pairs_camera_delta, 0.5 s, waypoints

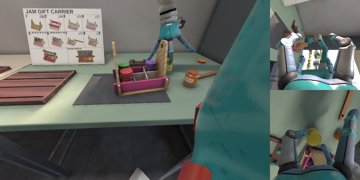R 152 -144 398, 25 79 55, -15 60 -79, 53, tips 0 -33 123, 93 0 111, 0 33 123, -92 0 112. L -222 -106 86, 51 -52 68, -61 -78 -14, 91, tips 0 53 123, 52 0 123, 0 -52 123, -53 0 123. Base. Head -49 38. Camera 184, 0 -79 -61

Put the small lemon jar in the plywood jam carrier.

R: position x=+1 y=+6 z=+3 rotation rx=+0.0 ry=-0.9 rz=-0.2 grip=-29 thumb thumb_x=+0 thumb_y=+10 thumb_z=+0 index index_x=+3 index_y=+0 index_z=-3 middle middle_x=+0 middle_y=-10 middle_z=+0 ring ring_x=-4 ring_y=+0 ring_z=-4 | L: position x=+0 y=+0 z=+0 thumb thumb_x=+0 thumb_y=+1 thumb_z=+0 index index_x=+0 index_y=+0 index_z=+0 middle middle_x=+0 middle_y=+0 middle_z=+0 ring ring_x=+0 ring_y=+0 ring_z=+0 | base forward=+0 left=+0 turn_left=+0.0
